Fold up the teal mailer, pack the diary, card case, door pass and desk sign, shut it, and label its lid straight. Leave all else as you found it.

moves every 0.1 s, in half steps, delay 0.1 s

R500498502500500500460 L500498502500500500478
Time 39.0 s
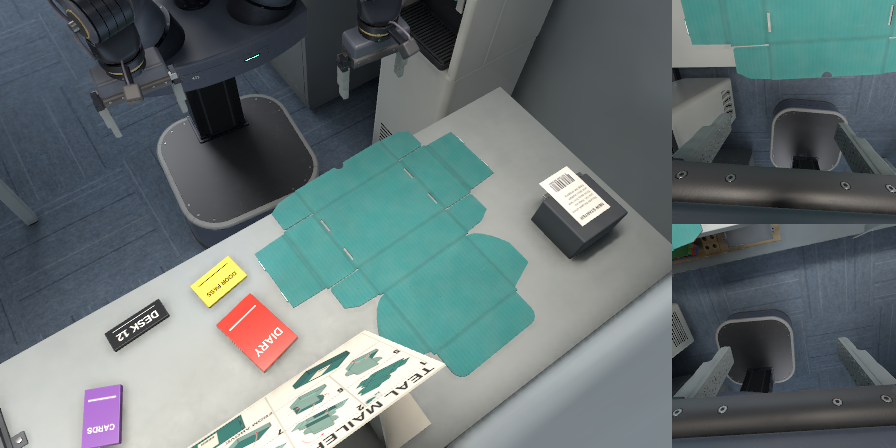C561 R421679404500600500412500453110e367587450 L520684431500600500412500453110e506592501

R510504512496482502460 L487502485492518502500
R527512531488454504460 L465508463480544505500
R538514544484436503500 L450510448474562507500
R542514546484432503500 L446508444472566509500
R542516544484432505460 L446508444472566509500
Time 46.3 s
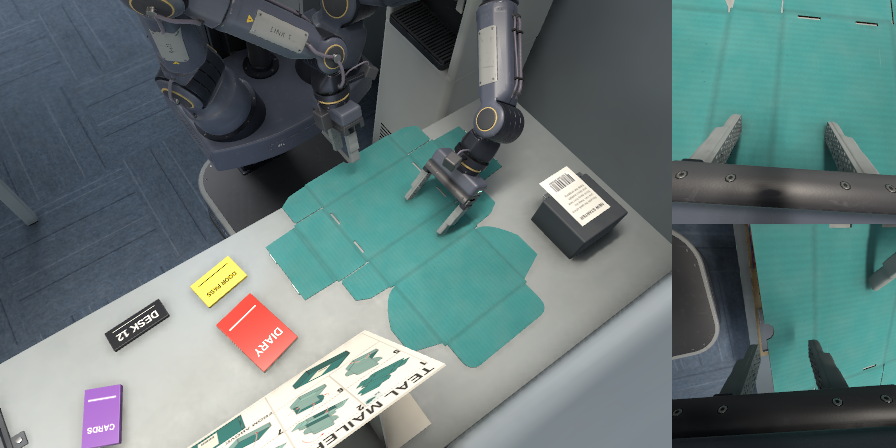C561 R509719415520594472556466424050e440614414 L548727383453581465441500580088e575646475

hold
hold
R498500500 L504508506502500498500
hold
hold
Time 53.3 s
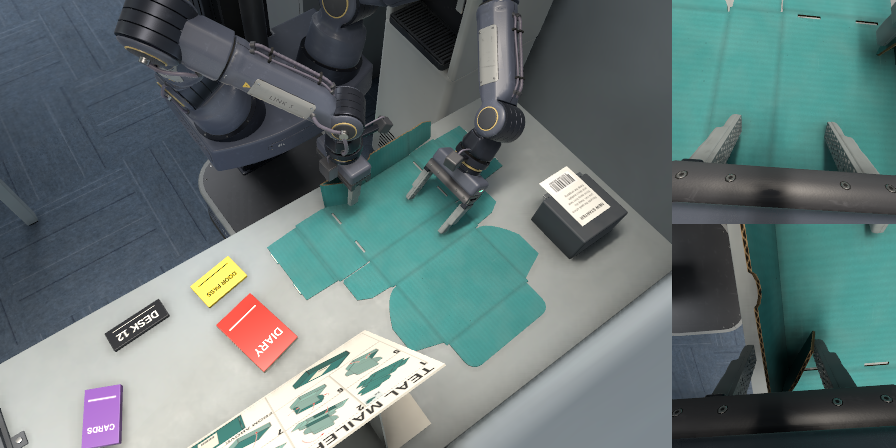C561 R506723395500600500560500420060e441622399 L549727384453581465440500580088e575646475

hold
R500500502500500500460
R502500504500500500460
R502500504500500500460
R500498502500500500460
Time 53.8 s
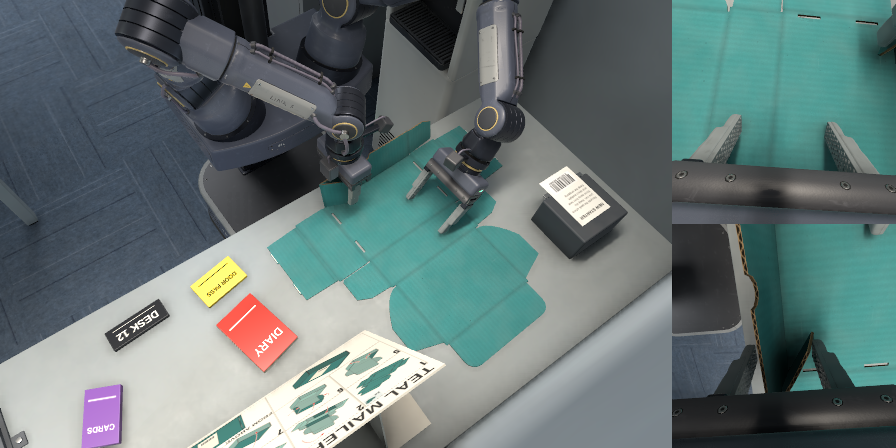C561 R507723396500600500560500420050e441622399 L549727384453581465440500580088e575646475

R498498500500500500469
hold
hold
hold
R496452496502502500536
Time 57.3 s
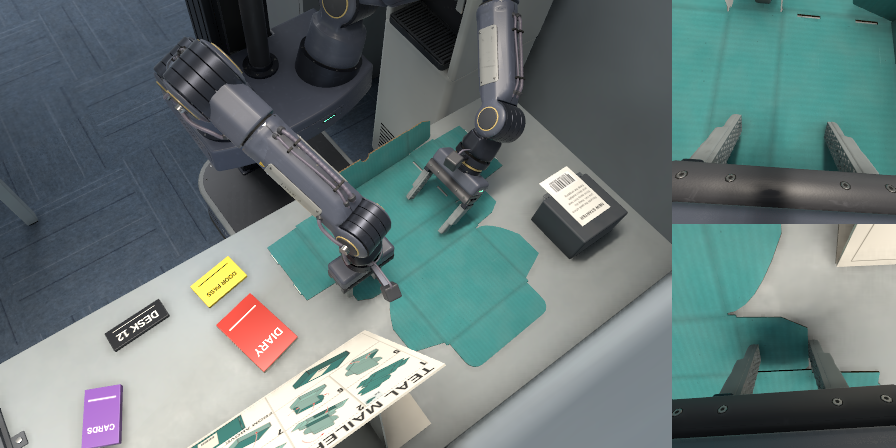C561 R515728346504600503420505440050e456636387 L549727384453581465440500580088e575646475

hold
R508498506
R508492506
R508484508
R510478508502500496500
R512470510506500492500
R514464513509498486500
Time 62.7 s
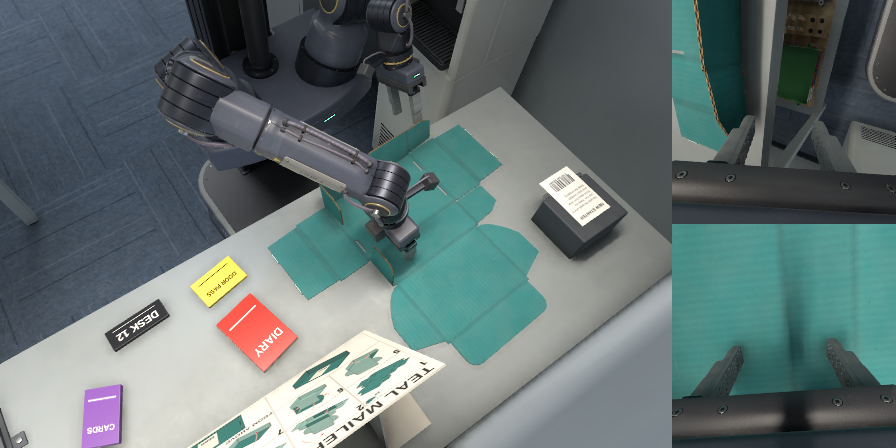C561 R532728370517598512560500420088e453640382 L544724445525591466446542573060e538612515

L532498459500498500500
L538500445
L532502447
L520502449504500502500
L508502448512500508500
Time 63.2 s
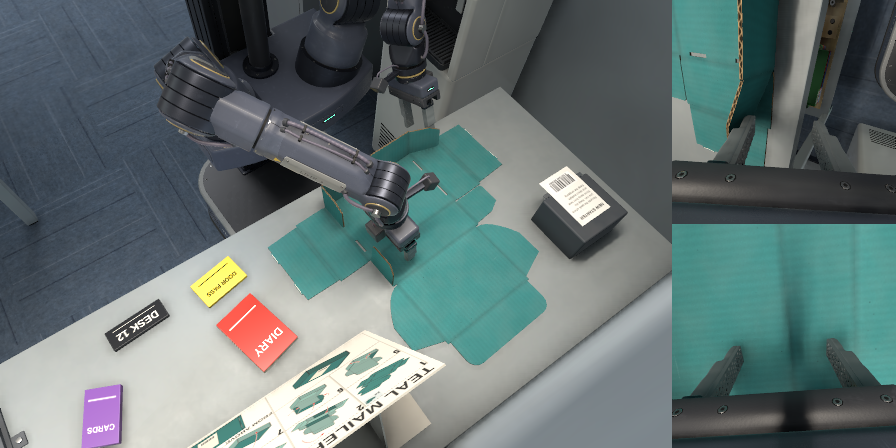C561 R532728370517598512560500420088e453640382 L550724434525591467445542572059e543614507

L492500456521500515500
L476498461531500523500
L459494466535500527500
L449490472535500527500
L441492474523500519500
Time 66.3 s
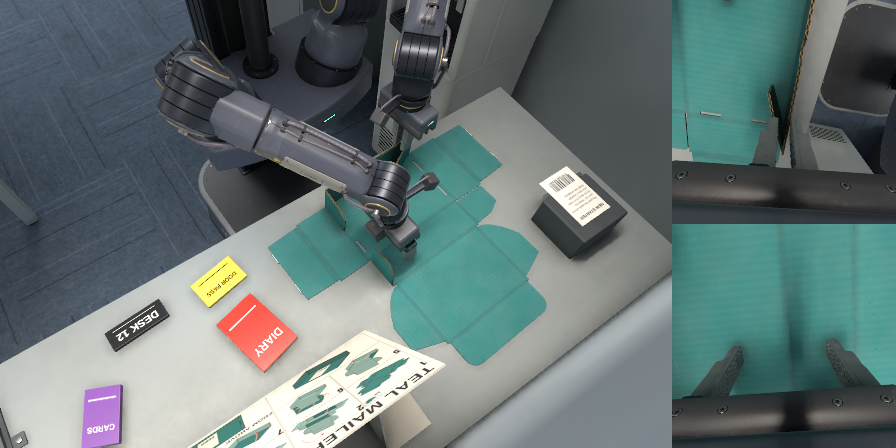C561 R532728370517598512560500420088e453640382 L538709415500600499429500571012e551620486

L561496476502420502500
L561502474500420502500
L561504474500422504500
L563506475500420504500
L563508473500422502500
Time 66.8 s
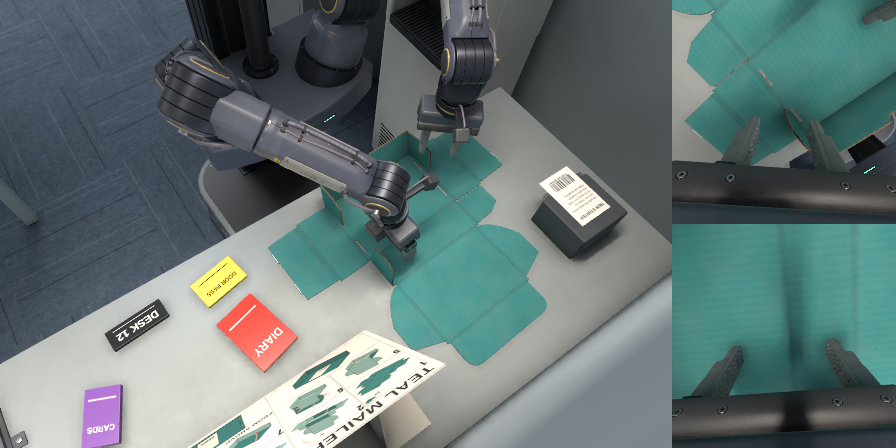C561 R532728370517598513560500420088e453640382 L555707408496600499400496502050e553622482

L569518469500422502500
L575532465500428502500
L574556463500454502500
L563570465500480500500
L535548479
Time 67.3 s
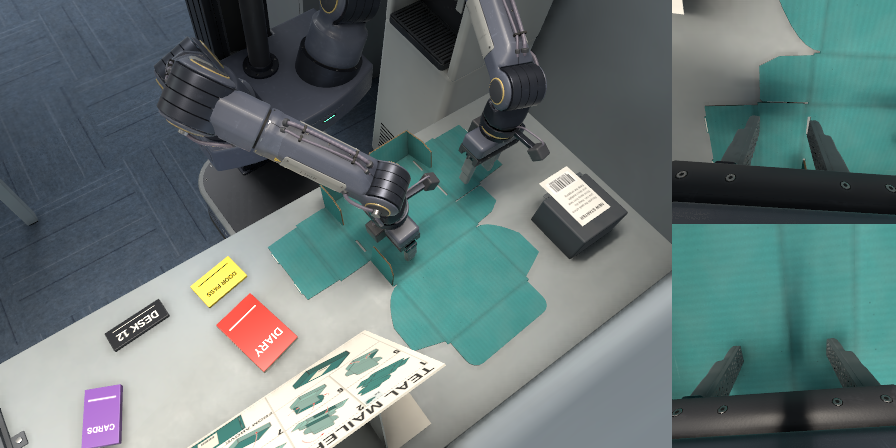C561 R532728370517598512560500420088e453640382 L575715398494600497419494441050e557630471

L510516494
hold
L498498500
hold
hold
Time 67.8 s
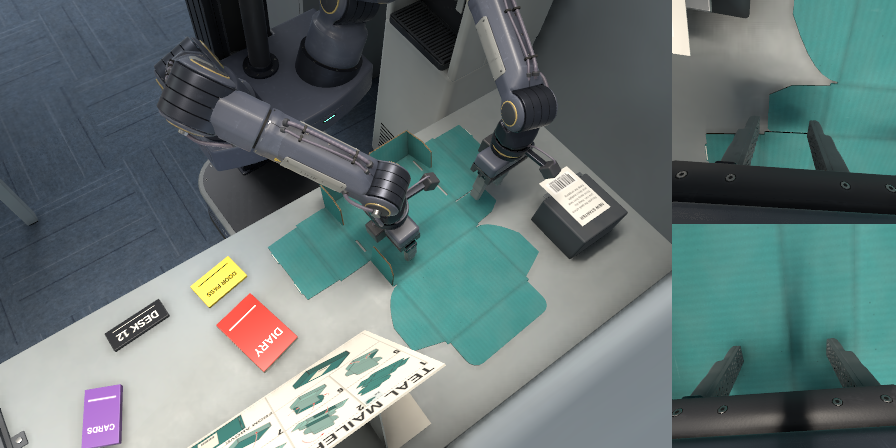C561 R532728370517598512560500420088e453640382 L580721396495600497421494439050e560634467

L498498500
hold
L498498500
L498498500
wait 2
L500516500
L500532498
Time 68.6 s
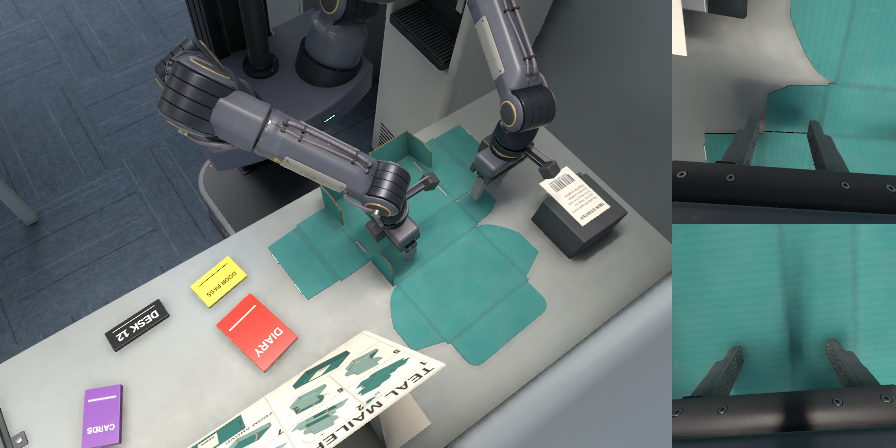C561 R532728370517598512560500420088e453640382 L579721395495600496420494440050e559634467

L500534500
L500528502
L498518502
L498508500
L496506498
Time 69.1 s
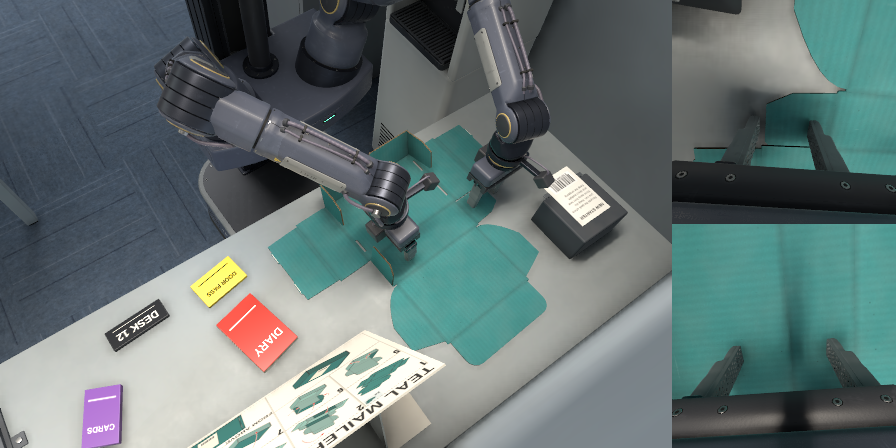C561 R532728370517598512560500420088e453640382 L579728395495600496420494440050e561636465

L492506496
L490506494
L486506491
R498516504
hold
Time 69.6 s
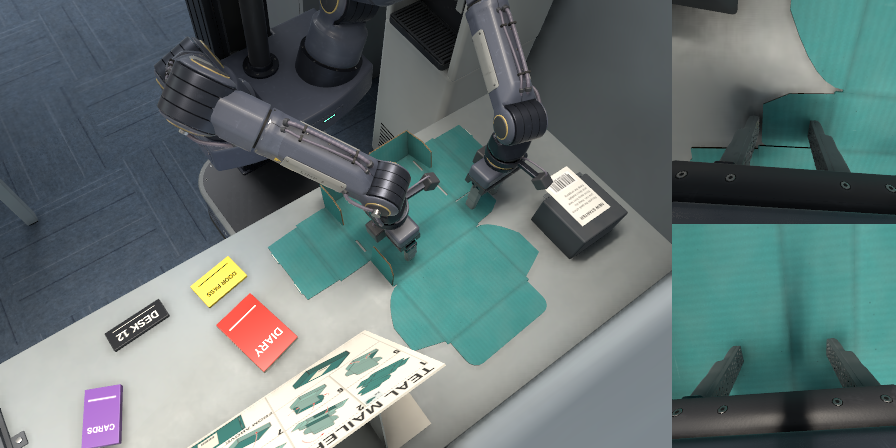C561 R532728370516598512560500420088e453640382 L579728394496600497421495439051e560636464

hold
L490500496e508506502
L490494496
L494486498
L492478496
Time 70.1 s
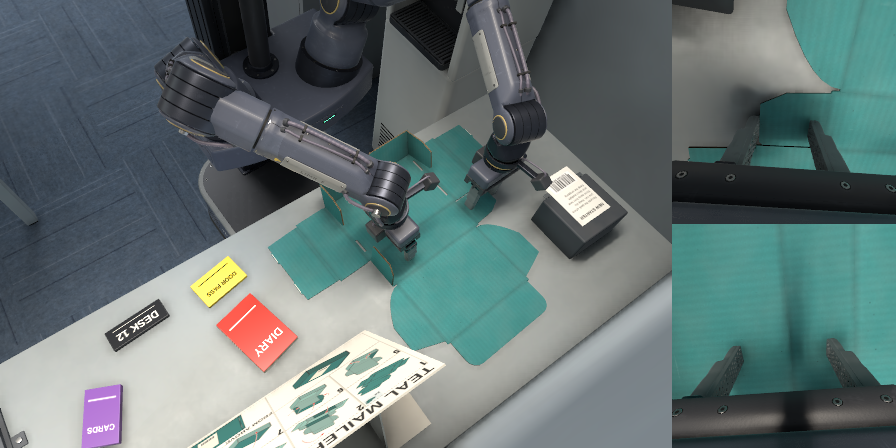C561 R532728370516598512560500420088e453640382 L578728394496600497421495439051e561637464

L490470494494500508500
L486464491490500512500
L480456487487502516500
L475454483487502518500
L465454475485500519500
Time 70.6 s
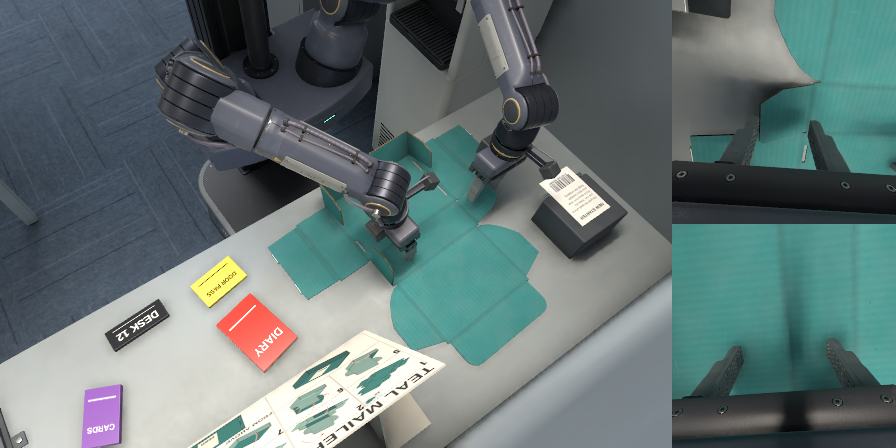C561 R532728370516598512560500420088e453640382 L576719393488599491421485440051e561635468

L455458468483500521500
L447468462481500525500
L440482456481502525500
L438506455485502519500
L442528458492500512500
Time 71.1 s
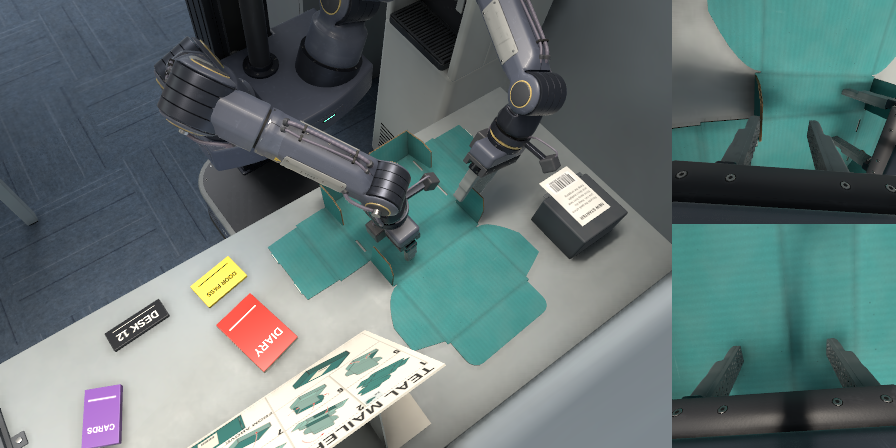C561 R532728370516598512560500420088e453640382 L564709384469592477426462444049e563634471

L457550468
L467546475
L477540485
L482534489
L488528494
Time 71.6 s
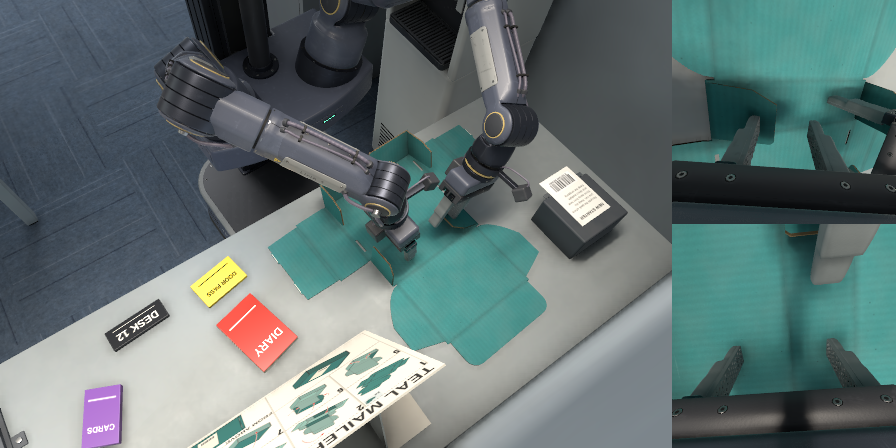C561 R532728370517598512560500420088e453640382 L555720376467591475428458445050e563639464

L492520498
L496510500
hold
hold
R498504504 L502486504
R498492510 L510466510
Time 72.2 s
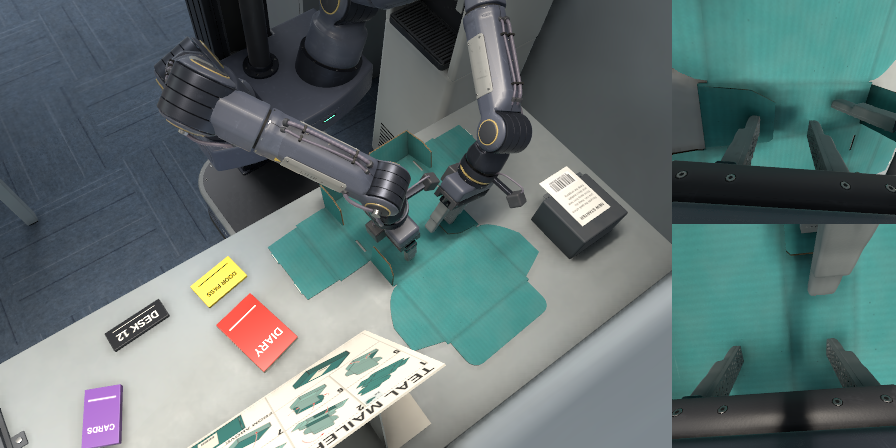C561 R532728370517598512560500420088e453640382 L554723376467591475428459445050e563640462

R500484542504500494500 L521452519
R503480578508500488500 L533456525502502498500
R504490594509500486500 L549482528527504487500
R504502596511500486500 L561508526553506474500
R501512564508500490500 L555522520557506470500
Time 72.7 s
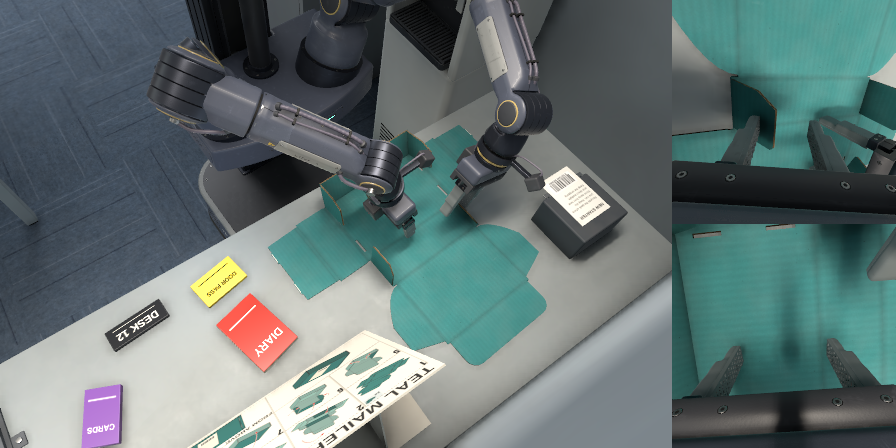C561 R533725384523596517560500420088e449635385 L562715381470594483425466443050e562638464

R501514526 L545522516547504474500
R500516508 L526512511529502485500
R500516504
hold
hold
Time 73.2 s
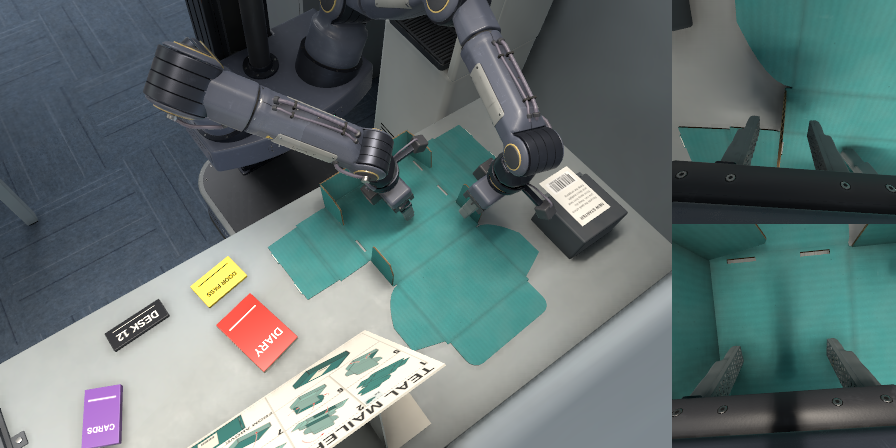C561 R533727393527594520560500420088e449635386 L572718384487598517421499439050e555648448

hold
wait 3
L500500502
L502500504
hold
hold
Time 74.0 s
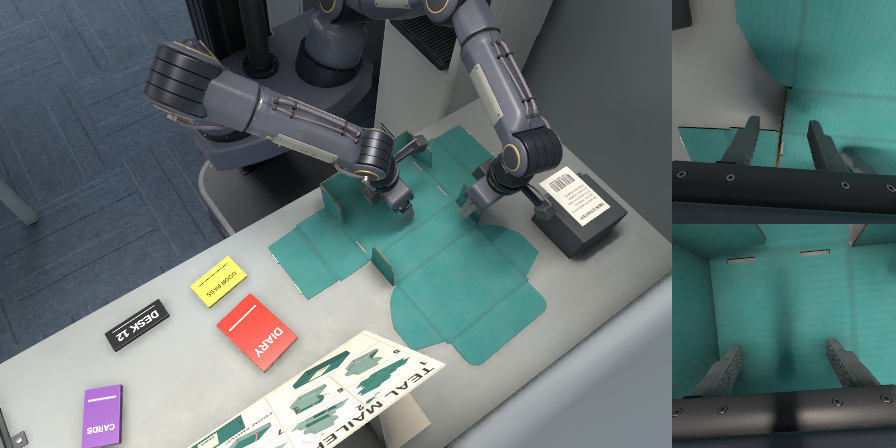C561 R533727393527594520560500420088e449635385 L572719384487598517420500439050e555648448

hold
L500498502500500500494
hold
L500500500500500500494
hold
L498498502500500500494
hold
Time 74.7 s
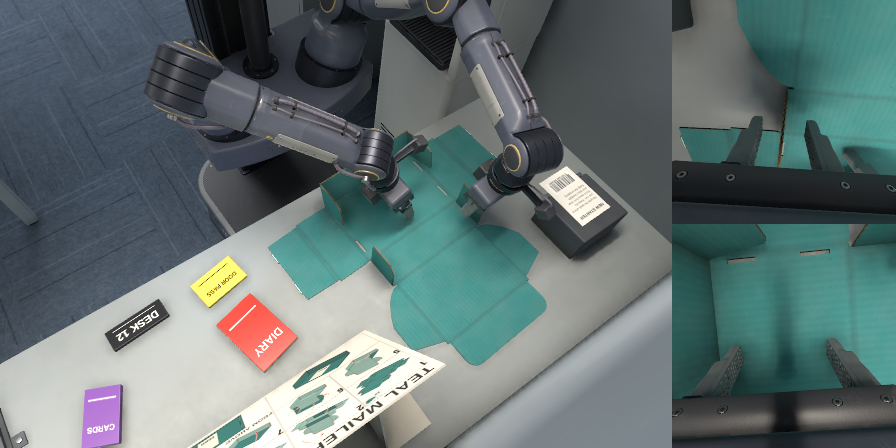C561 R533727393527594520560500420088e449635386 L572719384487598517420500439044e555648448

L500498502500500498494
L500500502500500500494
hold
L500500502500500500494
hold
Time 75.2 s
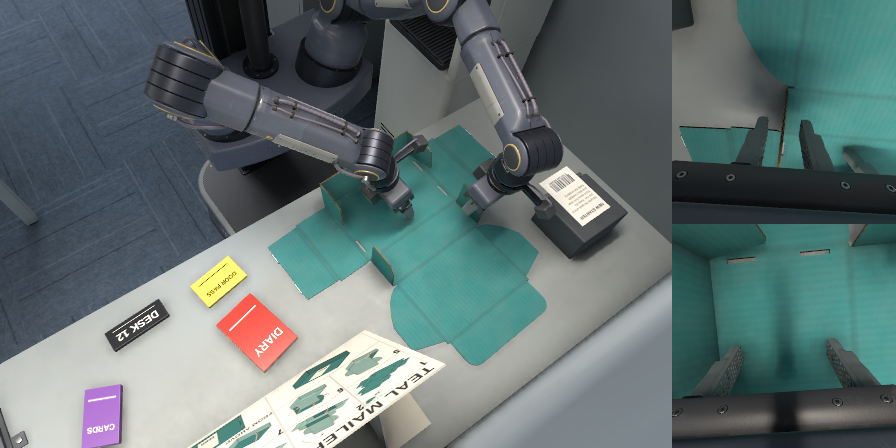C561 R533727393527594520560500420088e449635386 L572719384487598517420500439027e555648448

L500498500500500500494
hold
L500500502500500500494
hold
L500498502498500500495
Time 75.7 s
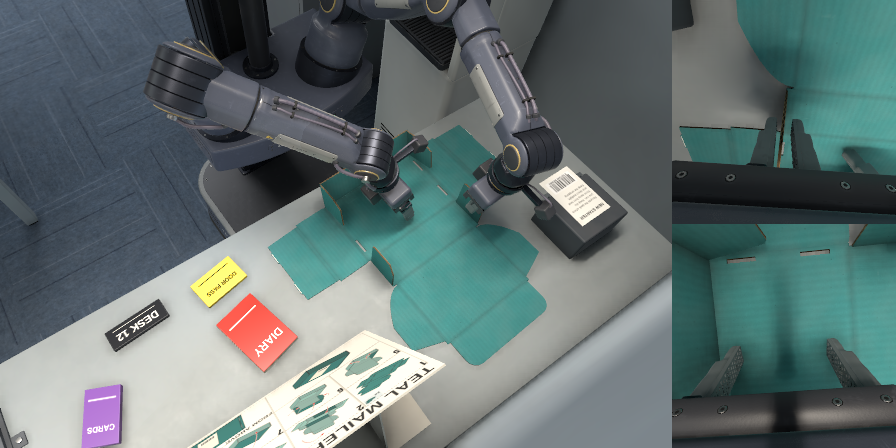C561 R533727393527594520560500420088e449635386 L572719384487598517420500439015e555648448

hold
L500500502500500500497
hold
L500500502500500500497
hold
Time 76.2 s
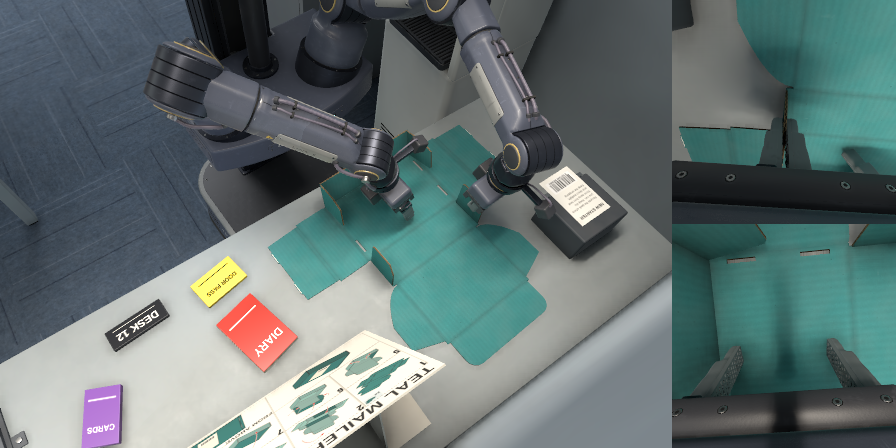C561 R533727393527594520560500420088e449635385 L572719384487598516420499439003e555648448

hold
L498498504500500498504
L496492510498500496500
L489486518496500496500
L483482523494500496500
L477480529490502492500
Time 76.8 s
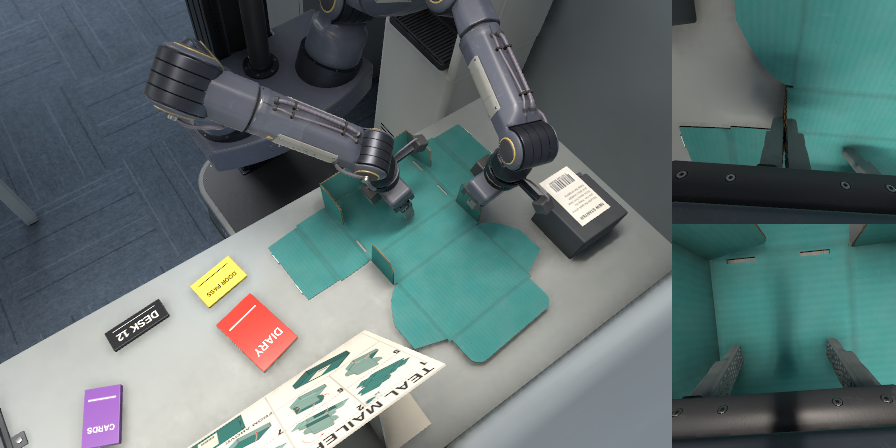C561 R533727393527594521561500421088e449635385 L571718386489598514421500439003e555644451

R500516500 L471480535484502487500
L466486539479502483500
L466494541475502481500
L464504543471504479500e477444577
L466514541471504475500
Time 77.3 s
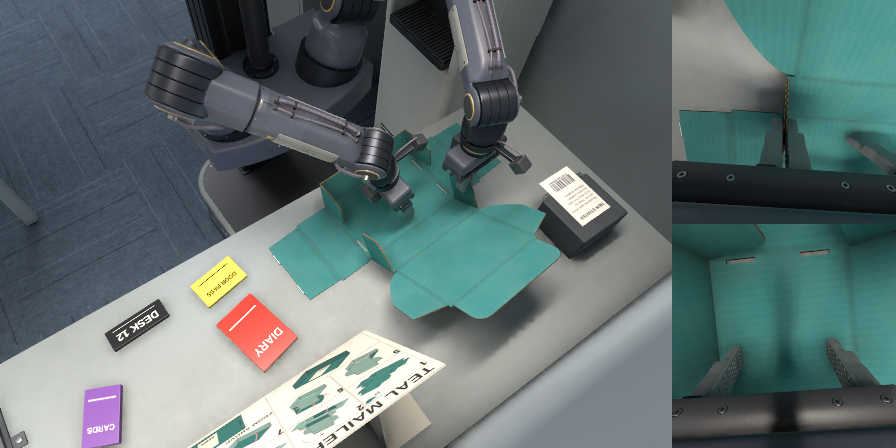C561 R533727393527594521561500421088e449635385 L566714394505600494421500438003e550626469

L469522537471502475500
L473528533473502479500
L479530525479502481500
L483528519485502485500
L487522514492502494500
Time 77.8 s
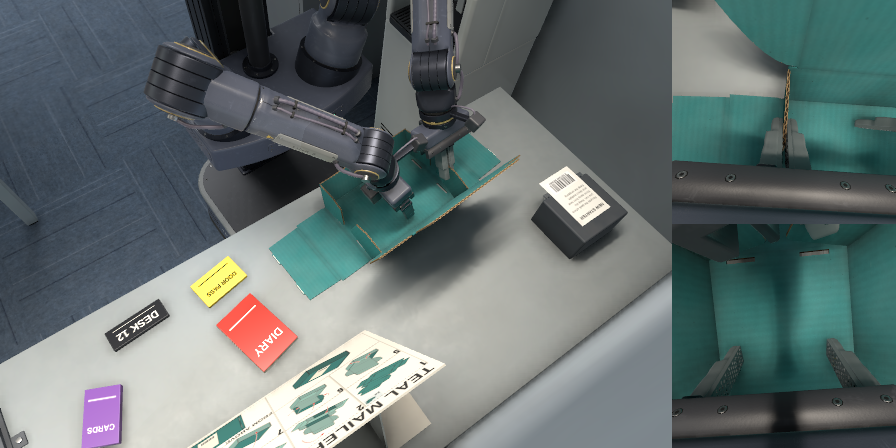C561 R533727393527594521561500421088e449635385 L560718401527590465421500439003e540616482

L492514508
hold
L496508502502500502500
hold
hold
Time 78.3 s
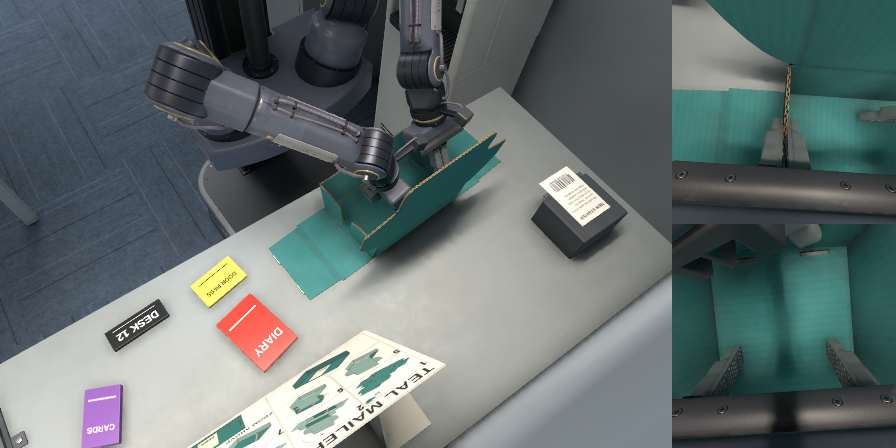C561 R533727393527594521561500421088e449635385 L558720403530587461421500439003e537615482

hold
R486482493498524492460
R470450491499548486460
R460436490497564482460
R456448488497568480460
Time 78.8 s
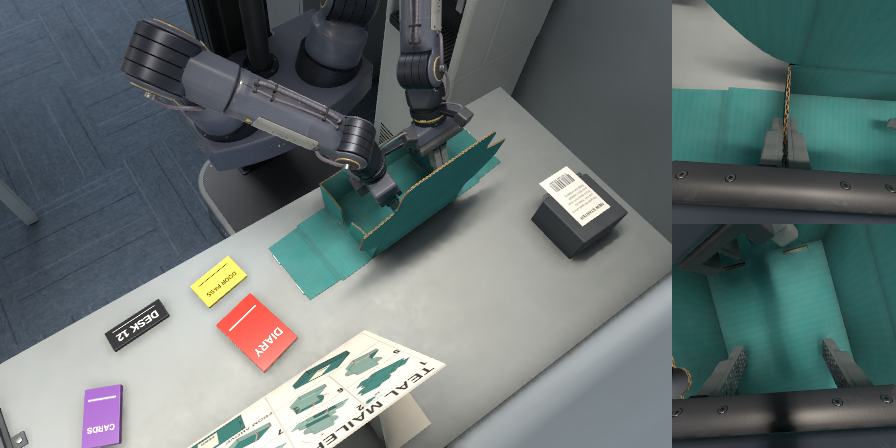C561 R529721392537592512541496409073e442629390 L558720403530587461421500439002e537615482

R453456484497570478468
R453464482497570478500
R459474484499564480500
R465482487499554484500
R467486487499550486500
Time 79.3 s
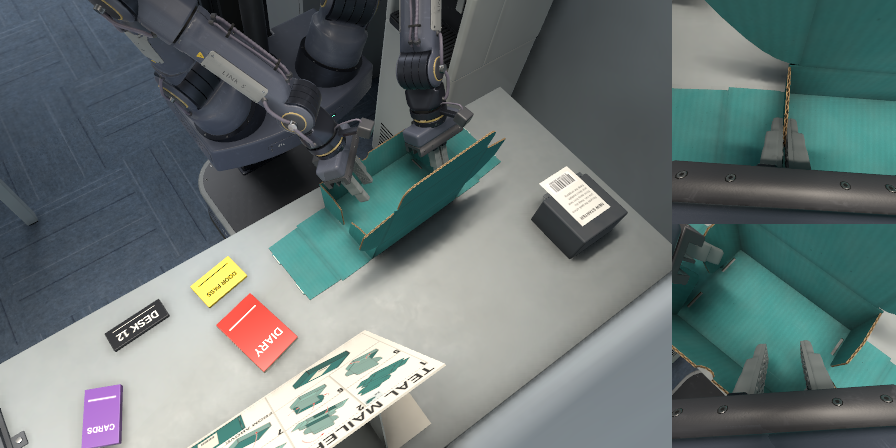C561 R517711388553583481478491403033e428614412 L558720403530587461421500439002e537615482

R468488489498546488500
R470490489498542488500e500486548
R474492489498538488500e502490538
R475496485498538488500
R479500483498538488500
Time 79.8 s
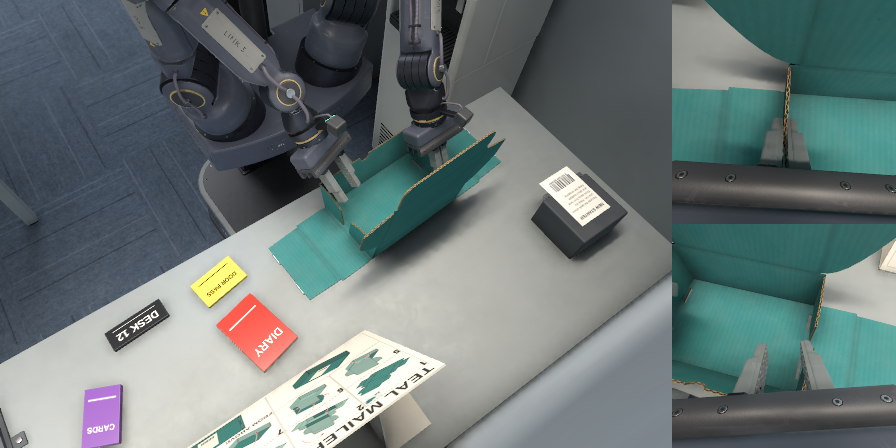C561 R509709384550576459441495419033e428609427 L558720403530587461421500439002e537615482

R483504479498538490500
R485508479498534490500
R490504488500522492500
R496500496
hold
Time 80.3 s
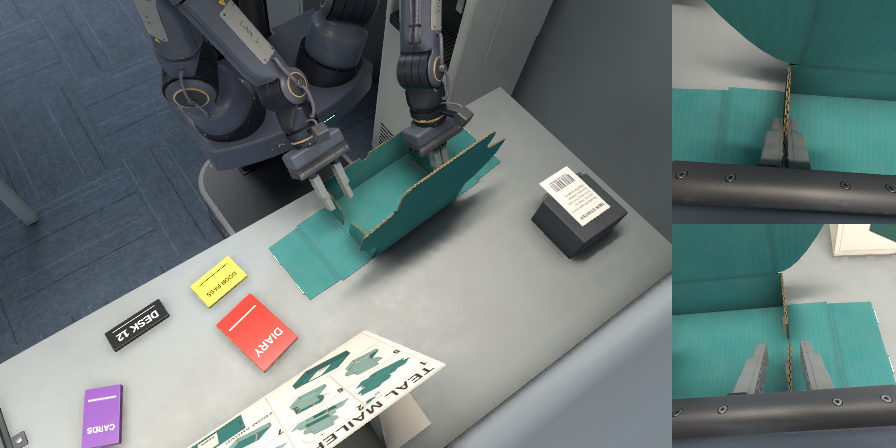C561 R505710380543572446421500438033e433608431 L558720403530587461421500439002e537615482

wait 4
R500500502
hold
hold
R510516488498500500500
R521534475496500498500
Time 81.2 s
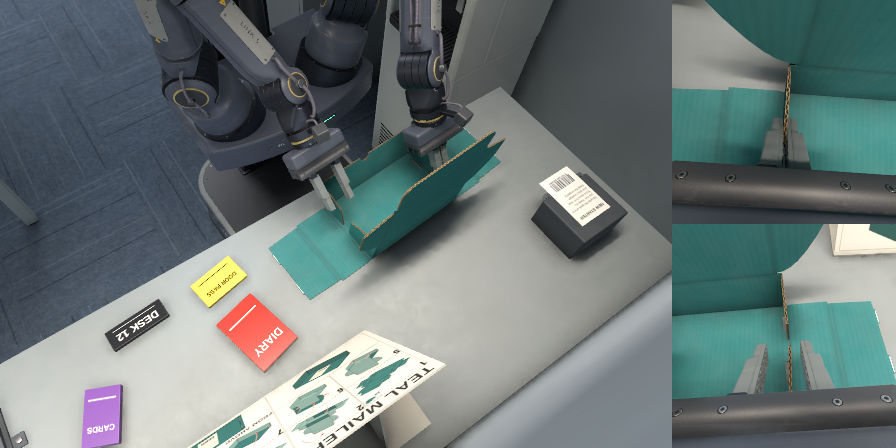C561 R506710380543572445421500438033e433608431 L558720403530587461421500439002e537615482

R523540471
R519534473
R515524481
R508516490
hold
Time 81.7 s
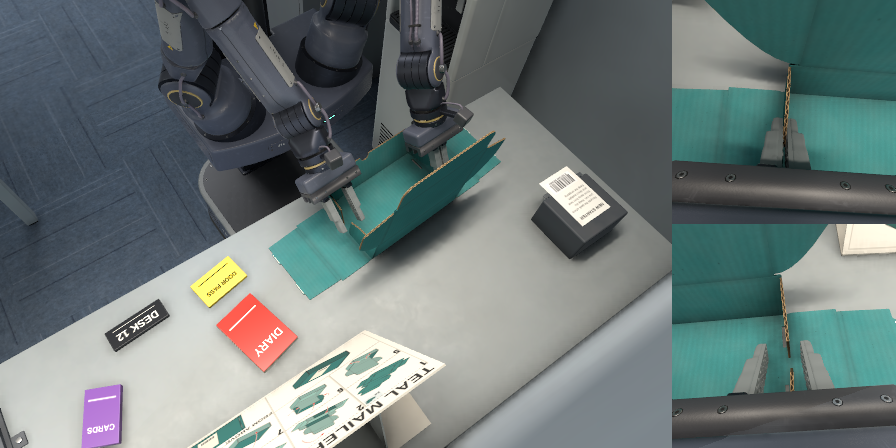C561 R511719373544571444421500438033e447612424 L558720403530587461421500439002e537615482

R500500500
R500498500
hold
R498498500500500500492
hold
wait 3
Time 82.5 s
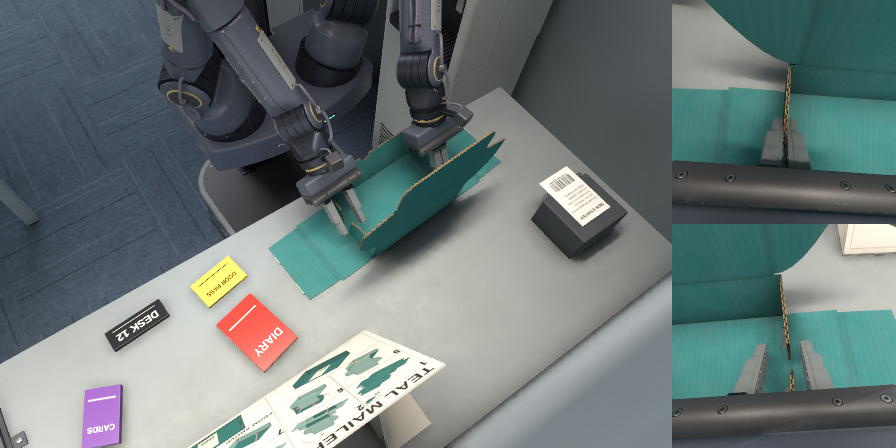C561 R512720372544571444421500438033e448612422 L558720403530587461421500439002e537615482

R500500502500500500492
hold
R500498502500500500493
hold
R500498500500500500496
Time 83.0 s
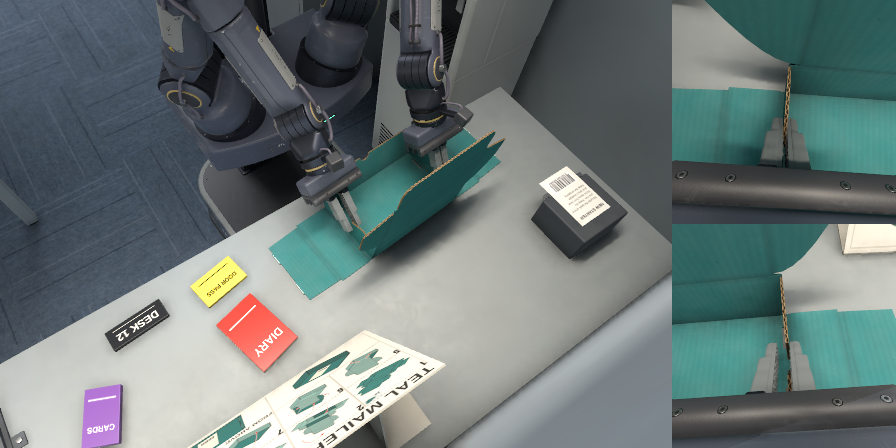C561 R512720372544571445421500438011e448612422 L558720403530587461421500439002e537615482

hold
R498500500500500500497
hold
hold
R500502502
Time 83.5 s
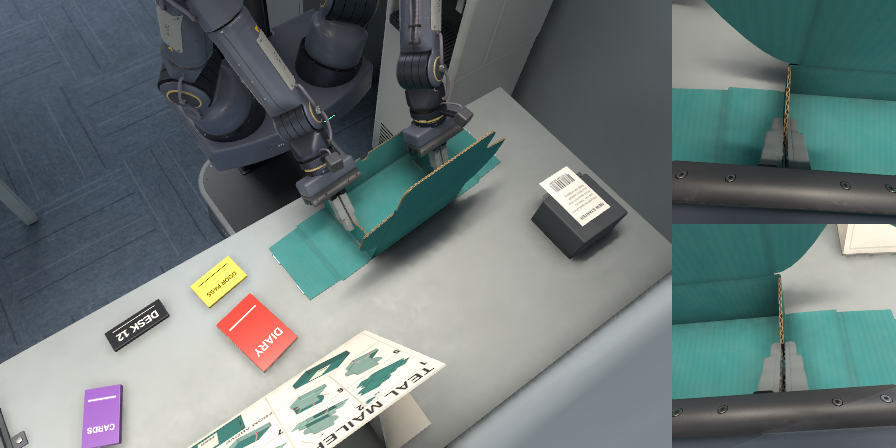C561 R512720372544571445422500438002e448612422 L558720403530587461421500439002e537615482

R500512500510502508500
R500524500519502517500e565504565 L496510502
R506530500521500517500e612518609
R508526500519498515500e629538619 L498508500
R506522498515500515500e608550590 L498506498
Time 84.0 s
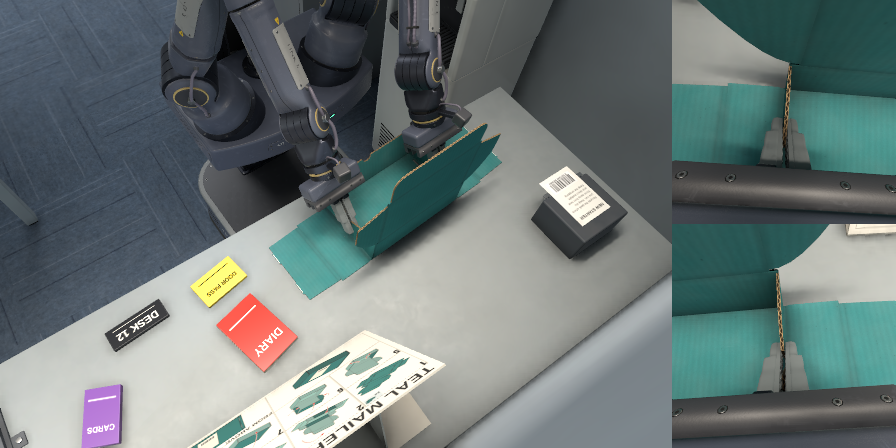C561 R512723372537580453421500438003e459613436 L558722403530587461421500439002e537615481

R502522498517500515500e586552555 L496504498
R500526500519500515500e571548529
Re544530508
hold
hold
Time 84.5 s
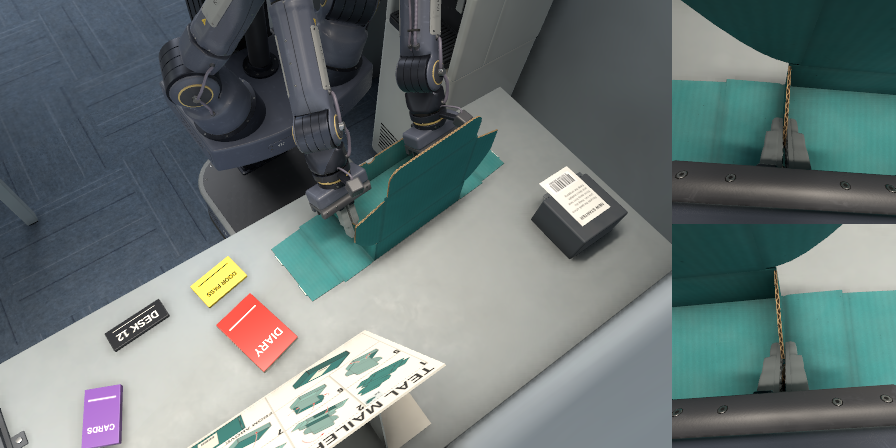C561 R512725371529588463421500439003e479623451 L559722403530587462421500439003e537615480

hold
R506520498508500506500
R510522496512500508500
R508526496512500510500
R506522498510502508500
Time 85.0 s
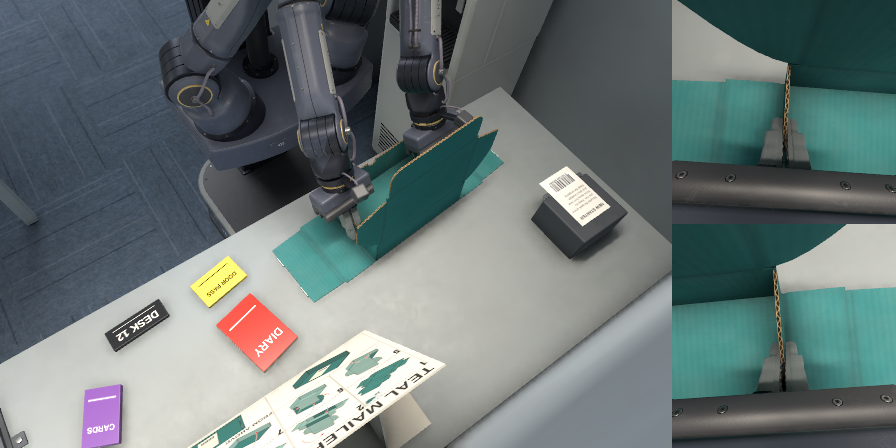C561 R513726371526591468421500438003e482625451 L559723403530588462421500438003e537615480

hold
hold
hold
R502510502 L494498498498504500527
R502506502 L492494500
R502504502 L484468511
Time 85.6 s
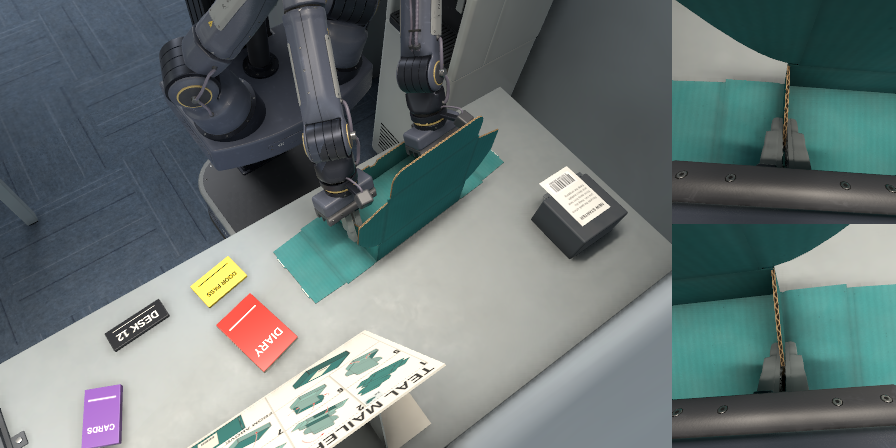C561 R513727370524592470421500439002e484627450 L559723403530588462421500438003e537615480

L475440525
L480422539494504506500
L504430554494502512500
L536454561489500518500
L560480562485498523500
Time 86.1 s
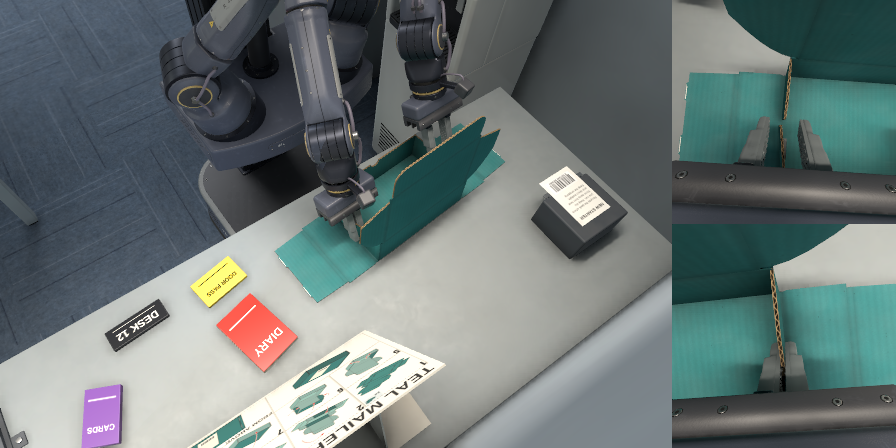C561 R514727371523593470421500439002e485628451 L557709412526588459421496439030e538611499

L572490561483498527500
L570490557485498525500
R496504500502500498500 L572496557485500523500
R496502500506500494500 L576506553485500525500
R496504500508500490500 L578524539487502524500
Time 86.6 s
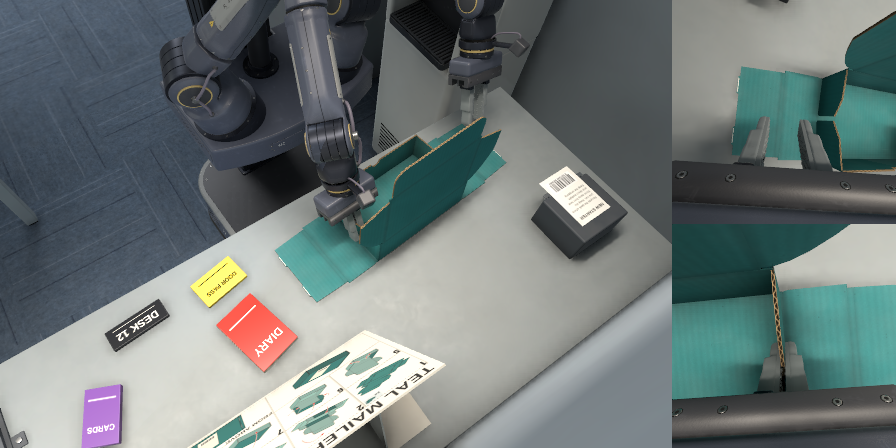C561 R514727371524593471421501439002e485628450 L576706428506585447426468441030e539613516

R496504500510500488500 L575544525491504522500
R496502500510500488500 L551568514495502514500
R496502500508502490500 L516582503
R496502500506502494500 L484560489
L465522477500500500500
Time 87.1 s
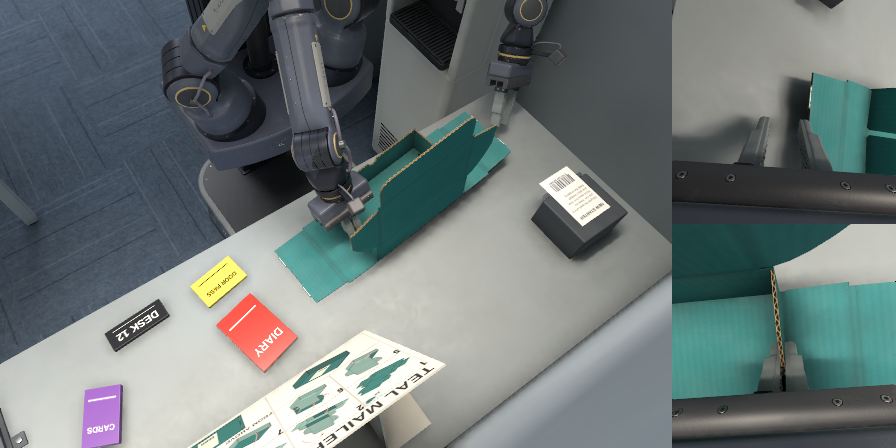C561 R514727371532592477422513439002e479623443 L591720434492581442432453444030e554619508

R498504500500500502500 L461492470498500502500
R498504500494500508500 L469476477496500504500
R500504504492500512500 L467466477492502510500
R502504506492500510500 L467464477489502514500
R502506506494500508500 L463460473485500517500
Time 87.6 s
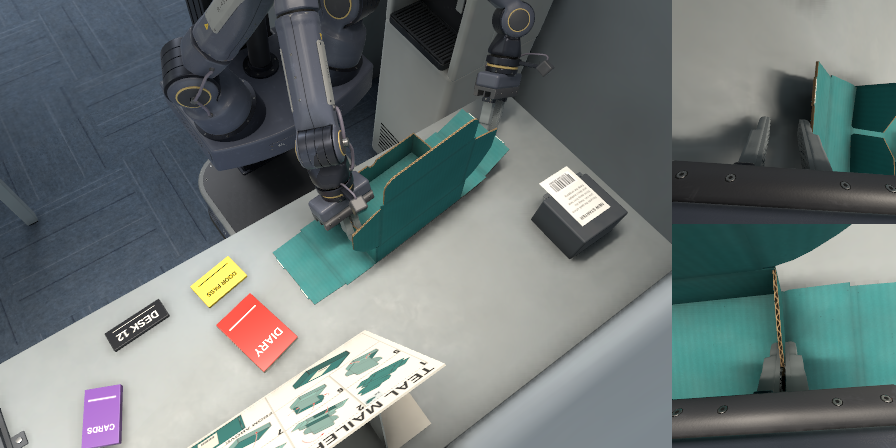C561 R513727370527592473421506439002e482626446 L584719429489578439433449446029e553619507

R502508504496500504500 L459454468483500521500
R502510504500500502500 L453454464481500523500
L450458460481500521500
L446468458487500516500
L444476456494502508500
